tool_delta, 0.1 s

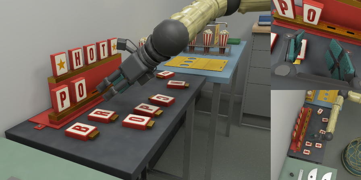R -73 240 656, -66 66 35, 49 2 87, 61. Camera 320, -1 35 94, 100 2 0

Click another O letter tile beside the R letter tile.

R489508490498481501500
